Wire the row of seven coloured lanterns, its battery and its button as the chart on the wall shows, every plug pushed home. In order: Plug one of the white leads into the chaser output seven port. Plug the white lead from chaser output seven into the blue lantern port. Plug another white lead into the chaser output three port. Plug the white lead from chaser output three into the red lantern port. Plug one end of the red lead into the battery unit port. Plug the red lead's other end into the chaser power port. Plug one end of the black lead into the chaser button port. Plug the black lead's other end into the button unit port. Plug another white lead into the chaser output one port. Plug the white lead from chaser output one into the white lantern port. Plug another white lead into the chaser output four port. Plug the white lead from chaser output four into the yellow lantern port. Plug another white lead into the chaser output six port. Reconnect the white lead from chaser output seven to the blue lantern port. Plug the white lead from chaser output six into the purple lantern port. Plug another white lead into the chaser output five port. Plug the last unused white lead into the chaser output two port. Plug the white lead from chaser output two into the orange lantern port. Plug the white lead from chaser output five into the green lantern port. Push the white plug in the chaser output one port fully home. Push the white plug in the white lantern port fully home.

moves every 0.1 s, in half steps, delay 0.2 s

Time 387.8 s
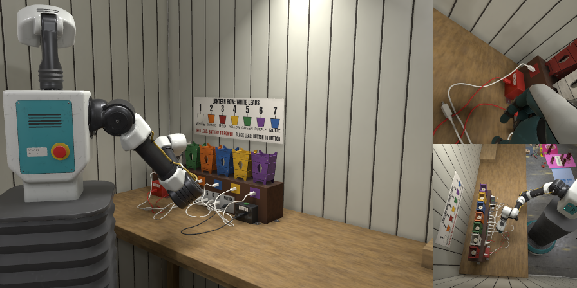C509 R445610658495600508456491589011t515529624i516565626m507543574r490540566l479539559e476591560

R475536493485528544500
R476538491485528544500
R478542489485528544500
R480544490486526540500
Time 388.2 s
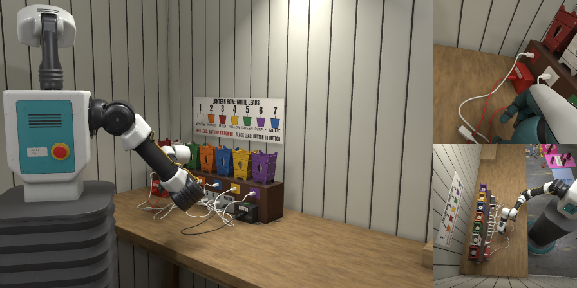C509 R439618657463593501480491598011t515529624i516565626m507543574r490540566l479539559e477592555

R482544489488524534500
R486540490490520528500
R490532493492516521500
R493518496497508512500
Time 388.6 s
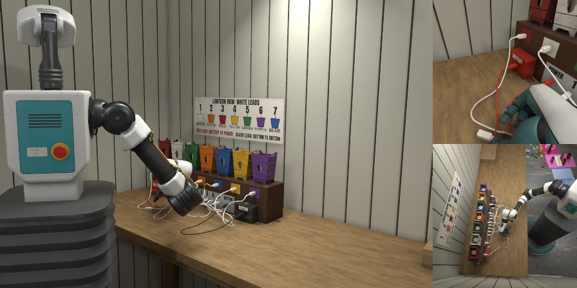C509 R435627655440580501499498600011t515529624i516565626m507543574r490540566l479539559e475594549

hold
R498496499500500500500
hold
hold
hold
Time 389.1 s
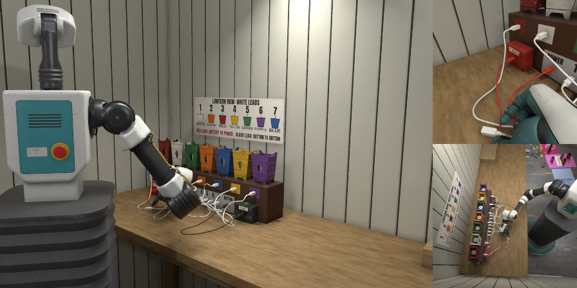C509 R434630654436576502503500600011t515529624i516565626m507543574r490540566l479539559e474595548

hold
hold
R498498501
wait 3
R488506499500494500500
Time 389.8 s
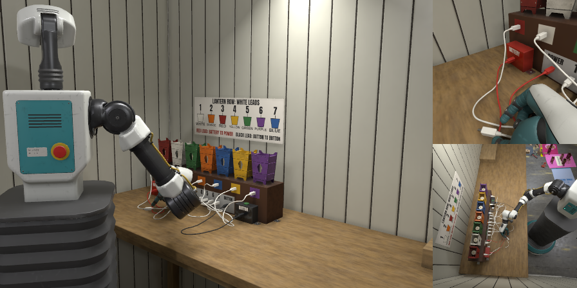C509 R434630654436576502503500600011t515529624i516565626m507543574r490540566l479539559e474595548

R477514500500488500500
R477518502500488500500
R481520501501490498500
R485518500
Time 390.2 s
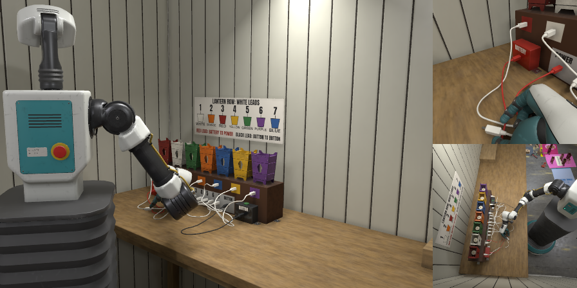C509 R430633654435576498496500600011t515529624i516565626m507543574r490540566l479539559e470597550

R490514497
R496506499
hold
hold
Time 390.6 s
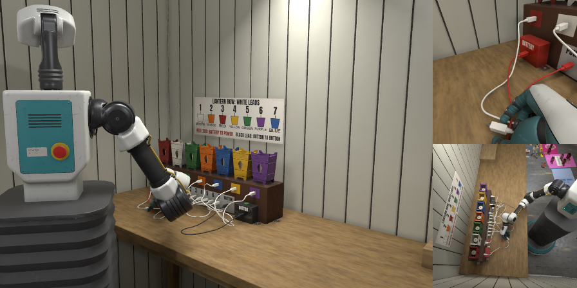C509 R429636655436577497494499600011t515529624i516565626m507543574r490540566l479539559e467599551

R498502501t500505500i500494500
R496502505
Rt500505500i500493500
Rt500505500i501493500
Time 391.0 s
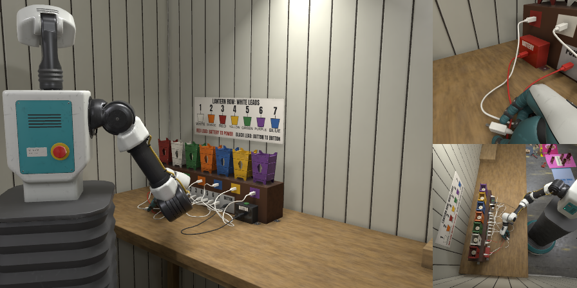C509 R429636655436577497494499600006t515532624i516561626m507543574r490540566l479539559e467599552

Ri501493500
Rt499503499i500495498
Rt500508497i502490496m500500498r500501498l500500498
Rt500513495i502486493m500500497r500500497
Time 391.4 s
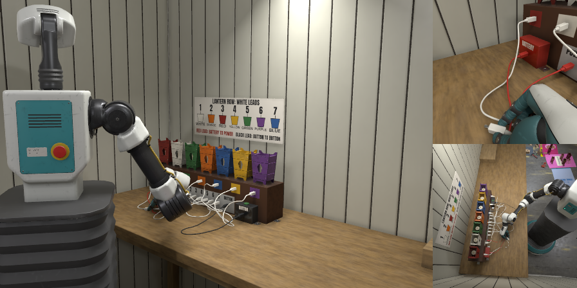C509 R428636655436577497494499600001t516534625i516558627m507544574r490540566l479539559e467599552

Rm500500497r500500497l500500497
R501492498t501520492i503480491m500500497r500500497
R504480501t501523491i504478490m500500497r500500497l501500498
R504462499496510501500t502519493i500480492m500500497r500500497l501501498
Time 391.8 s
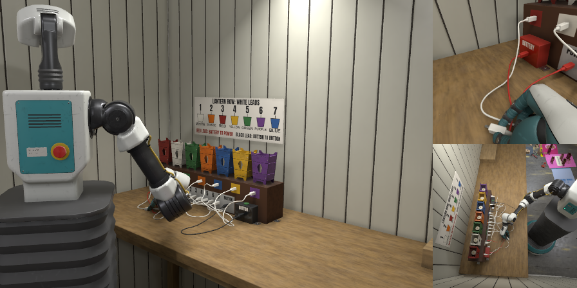C509 R429636655436577497494500600000t515535624i520556625m507544570r490540563l479540556e467599552

R502448494491528502500t504510497i494489496m500500497r500500497l500501498
R500448494489544501500t506508498i499489496m500500497r500500497l500500498
R501458498489552503500t505511497i503486495m500500497l500500498
R505468506489556503500t504515495i503484493m500500497r499501498l500501498
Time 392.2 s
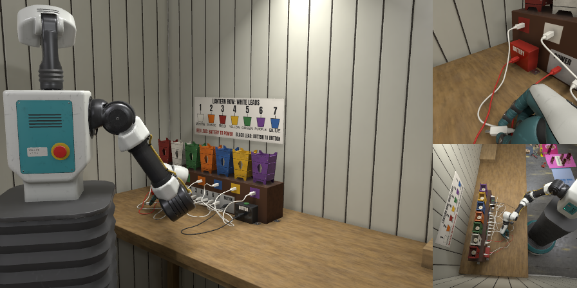C509 R430627655436576505513505599000t513535624i516557626m507544566r491540559l479540554e468599548

R510474509491558504500t503517494i503482492m500501498
R513478514493558504500t504520493i503480491l500501499
R516480517493560504500t504522491i503478490m500501499r500501499
R520480518492560506500t505523491
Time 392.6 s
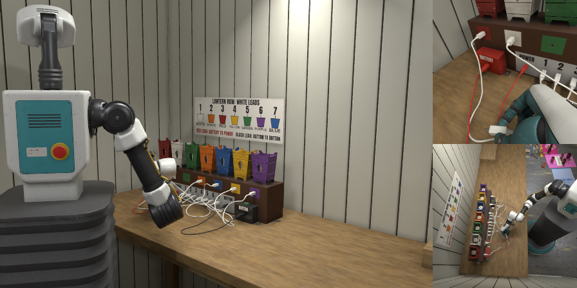C509 R432621658440575526553513584000t513535624i516556625m507545563r490541557l478541552e457604546

R522482519494560505500i504477490r500502499l500500499
R521484521494560505500
R521484521494560505500
R521484521497560503500
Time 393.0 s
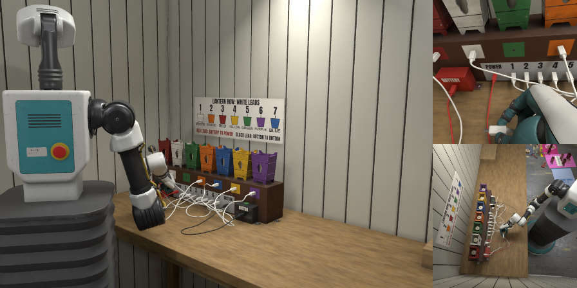C509 R438617663453575547583520551000t513536624i518556626m507545563r490543556l478542551e443608552

R522484519498558501500
R522484519496558501500
R519486520498560501500
R519486520498560501500
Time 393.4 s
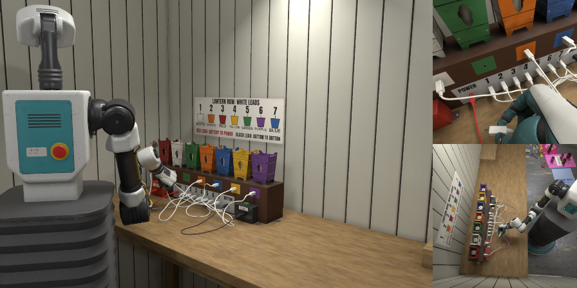C509 R444614668476575562597523510000t513535624i518556626m507545563r490543556l478542551e431606562

R518484518498560499500
R518482516499560498500t505516495i501484493
R516482515501560496500t505514496i501486495
R518484518501556496500t505510497i501490496
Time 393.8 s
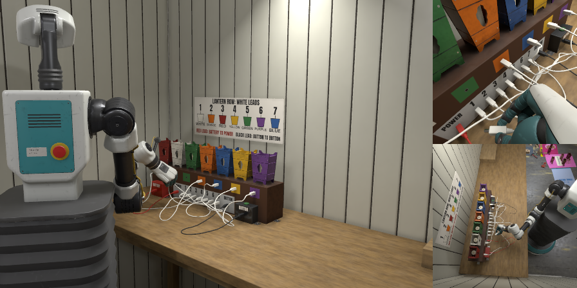C509 R450611672506576565591523466000t513535624i516556626m507545563r490543556l478542551e423600576

R520486523501548496500
R522488525501534498500
R516492523t502511497
R511494520500504500500
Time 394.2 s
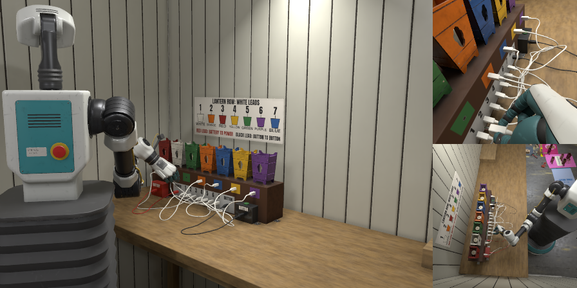C509 R456609677530575559574521436001t515535624i516557626m507545563r490543556l478542551e421590589

R509494513
R506494508
hold
hold
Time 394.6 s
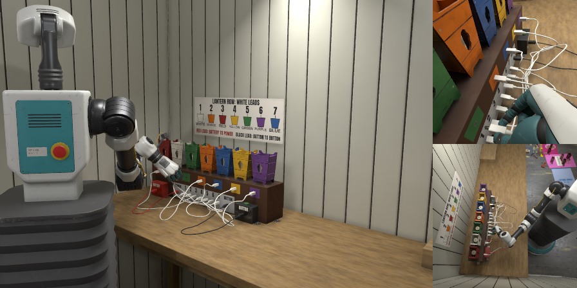C509 R458609681531575558573521434001t515535624i516557626m507545563r490543556l478542551e422587593

R497498497
hold
Rt501511496i502489496
R497496495
hold
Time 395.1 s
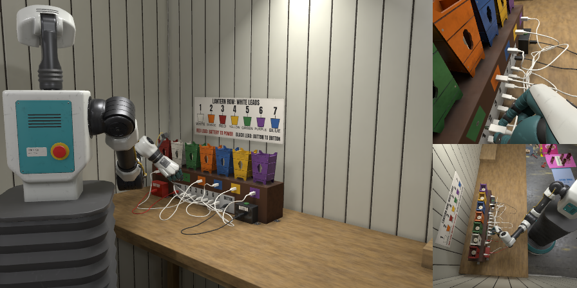C509 R458609681531575559573521435001t515535624i516557626m507545563r490543556l478542551e422587593

hold
hold
hold
hold
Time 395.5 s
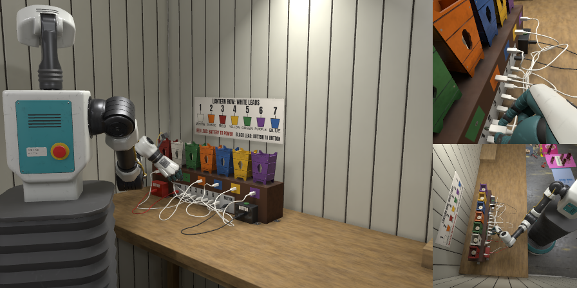C509 R458609681531575558573521435001t514535624i516557626m507545563r490543556l478542551e422587593

hold
hold
hold
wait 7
Rt501510497
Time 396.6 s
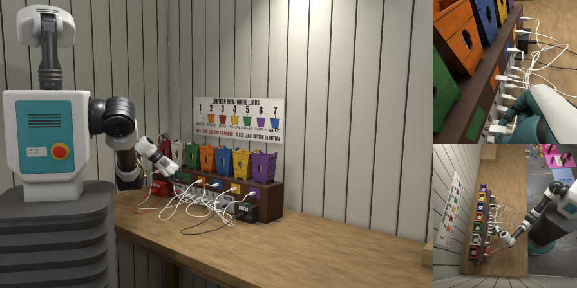C509 R458609681531575558573521435001t514535624i516557626m507545563r490543556l478542551e422587593

hold
hold
hold
hold
hold
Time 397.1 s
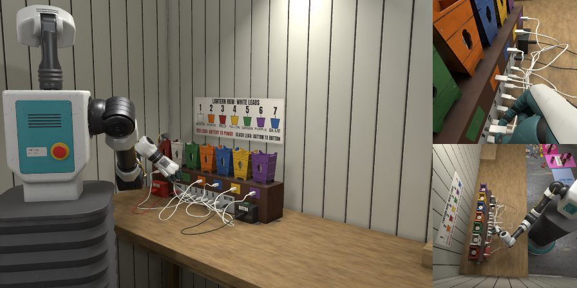C509 R458609681531575558573521435001t513535624i516557626m507545563r490543556l478542551e422587593

hold
hold
hold
hold
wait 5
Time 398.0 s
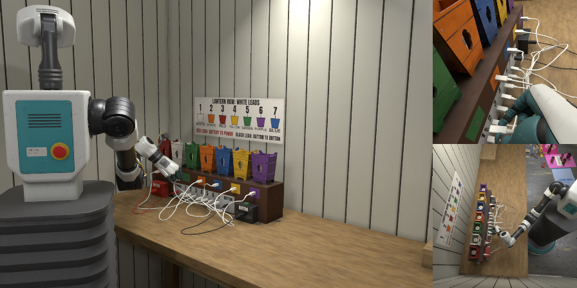C509 R458609681531575558573521435001t513535624i516557626m507545563r490543556l478542551e422587593

hold
R500496500501502498500
R503496503501506498500
R503496505502508499500
R503496505502510499500
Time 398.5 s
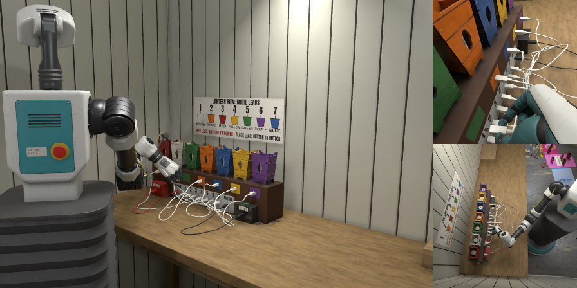C509 R458609681532575558572520434001t513535624i516557626m507545563r490543556l478542551e422586594

R503494503502510499500
R503494503500508500500
R502496501500504500500
hold
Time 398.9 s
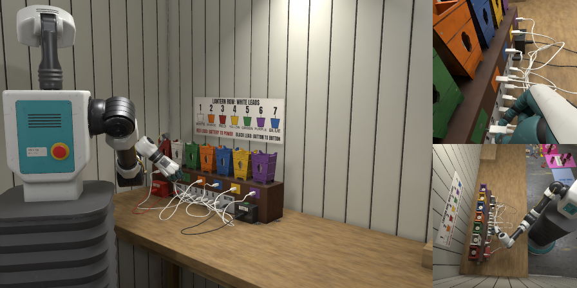C509 R459609682537574557567521429001t513535624i516557626m507545563r490543556l478542551e421583596

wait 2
R499496498
hold
R501496498
hold
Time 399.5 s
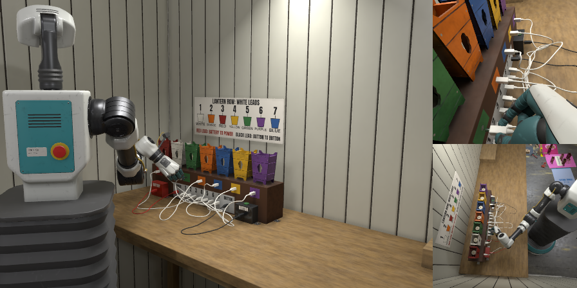C509 R460609683538574556567521428001t513535624i516557626m507545563r490543556l478542551e422583597

Rt504510497
hold
hold
hold
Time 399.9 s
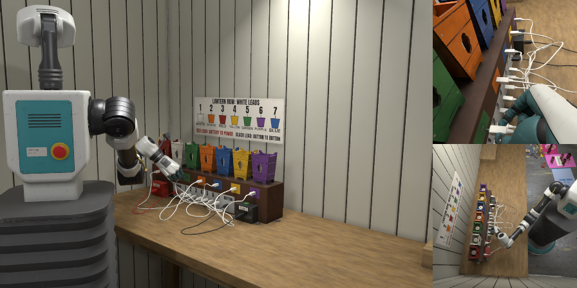C509 R460609683538574556567521428001t514535624i516557626m507545563r490543556l478542551e422583597

hold
R501494498
hold
R502494501
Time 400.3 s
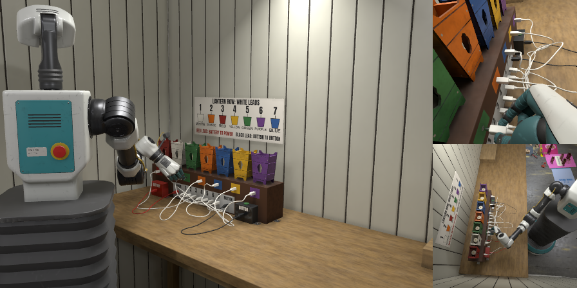C509 R460608683538574556567521428001t514535624i516557626m507545563r490543556l478542551e422583597

R502496501
R504496501
R503496503
hold
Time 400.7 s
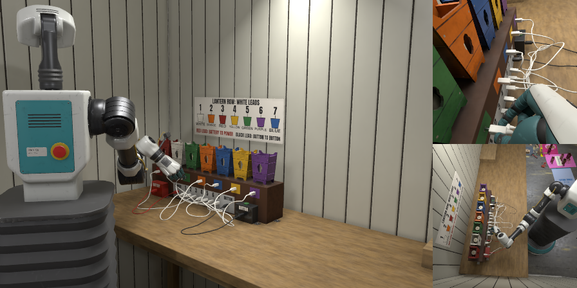C509 R461608683537574556567521428001t514535624i516557626m507545563r490543556l478542551e422583597

Rt502513496i502487495
Rt503515495i503484494
Rt503518494i503482493
Rt504520493i503480491
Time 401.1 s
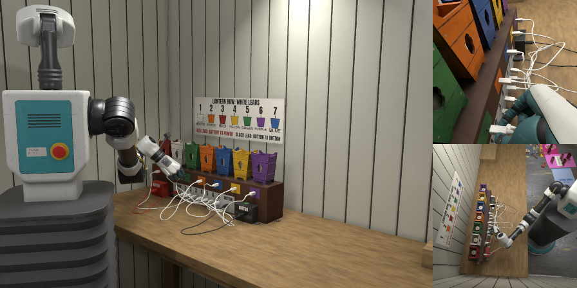C509 R461608684538574556567521428001t513535624i517557626m507545563r490543556l478542551e422582598

Ri503478490
R502496501t505522491i503475488
R503496505t505522491i501474488
R504496507i503475488
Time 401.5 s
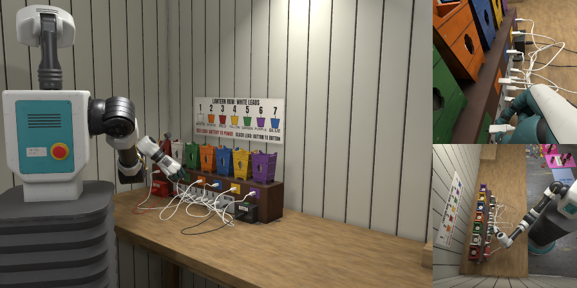C509 R462608684538574556566521428000t512537623i518557626m507545563r490543556l478542551e422582598

hold
hold
hold
R503496511
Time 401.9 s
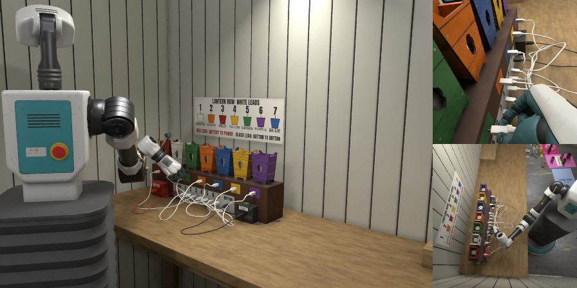C509 R462608684538574556566521428000t511537623i516557626m507545563r490543556l478542551e423581598

R504496516t509522491
R505494518
R508496517
R509496519
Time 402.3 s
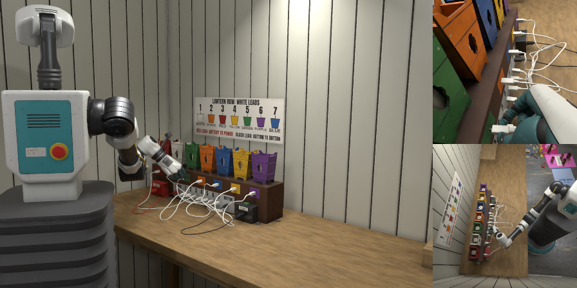C509 R462608685538574556566520428000t511538623i516558626m507545563r490543556l478542551e423580600

R511498520
hold
hold
hold
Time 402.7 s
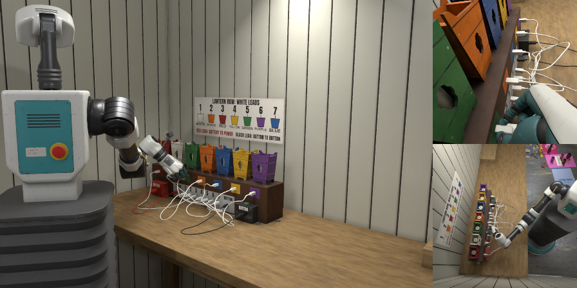C509 R463608687538574556566520428000t512538623i516558626m507545563r490543556l478542551e423578601

R499496502t506516494i504480492
R496496499t502506498i501493498
R496496499500500500500t500499500i499501500
Rt499497500i498503500
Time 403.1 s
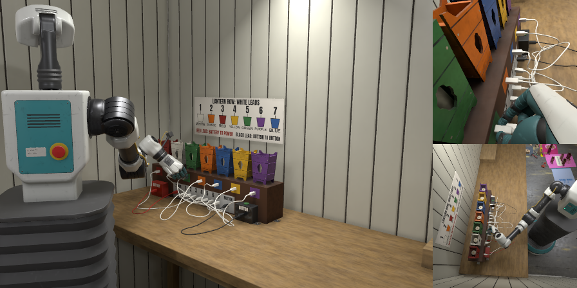C509 R463608687538574556566521428000t513537623i518558626m507545563r490543556l478542551e423579600

R497494497t500495500i499504499
R494490492t501492501i498507499m500499505r500500503l500499504
R485478481t502494501i499505499m500499504r500499504l500499503
R480466469500498500500t502497501i499502500m500499507r500498507l501498505
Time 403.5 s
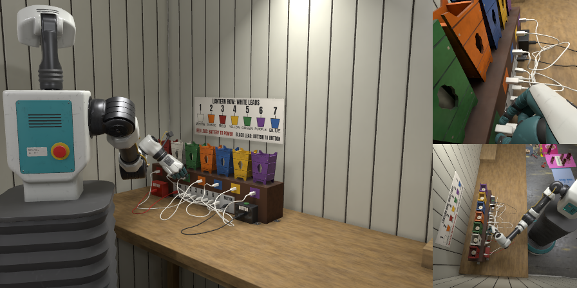C509 R463608687538574556566521428008t512532623i515563625m507545564r490543557l478541552e423579600

R485456464503488505500m499500504l500500503
R495452461505476510500t501500500i500499500m499501504r500501503l500501503
R505464462508464515500m500500502r500500502l500500502
R510480465509454519500m500500502
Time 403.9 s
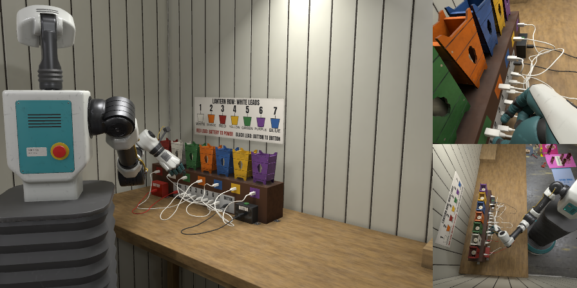C509 R460599680529574560572525435012t514529624i515566625m506544570r490541563l478540557e424586594

R505492468507448519500m500500502r500499502
R497496468508446517500m500500502l501500501
R487496467506446516500m500500502
R478494467504446514500
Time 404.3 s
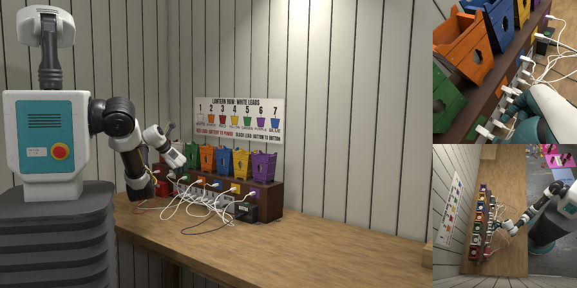C509 R460598673494572569586539467011t515529624i515566625m506544573r490541566l478540558e437596581

R470490466503446511500l500499501
R466488465502446509500
R465488469502450509500
R465488471502454509500
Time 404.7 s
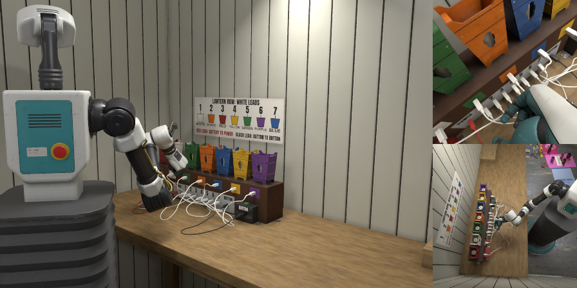C509 R453596666461568562588547505011t515529624i515566625m506544574r490541566l479539559e454599569

R467488476500464506500
R474490482501472504500
R486492492501484502500
hold
